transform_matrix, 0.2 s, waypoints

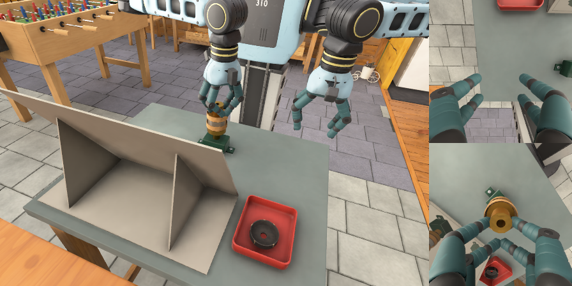R 417 58 140, -1 -1 -100, -80 59 1, 25, tips 18 -20 130, 19 21 131, -19 6 126, -19 -6 126. L 385 283 152, 0 0 -100, 10 -100 0, 56, tips 19 36 131, 19 -37 131, -19 -36 131, -19 37 131. Base. Camera 900 278 458, -70 -34 -63, -46 89 3
right matrix: -0.594 -0.804 -0.010 0.417 -0.804 0.595 -0.005 0.058 0.010 0.005 -1.000 0.140; gripper: 0.025; thumb: 0.018 -0.020 0.130; index: 0.019 0.021 0.131; middle: -0.019 0.006 0.126; ring: -0.019 -0.006 0.126
left matrix: 0.995 0.097 0.004 0.385 0.097 -0.995 0.000 0.283 0.004 0.001 -1.000 0.152; gripper: 0.056; thumb: 0.019 0.036 0.131; index: 0.019 -0.037 0.131; middle: -0.019 -0.036 0.131; ring: -0.019 0.037 0.131
base: 0.000 0.000 0.000

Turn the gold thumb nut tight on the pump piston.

right matrix: -0.963 -0.268 -0.010 0.422 -0.268 0.964 -0.007 0.047 0.012 -0.004 -1.000 0.140; gripper: 0.010; thumb: 0.019 -0.008 0.126; index: 0.017 0.000 0.122; middle: -0.019 0.002 0.124; ring: -0.019 -0.002 0.124
left matrix: 0.995 0.098 0.005 0.385 0.098 -0.995 0.001 0.283 0.005 0.000 -1.000 0.153; gripper: 0.057; middle: -0.019 -0.037 0.131
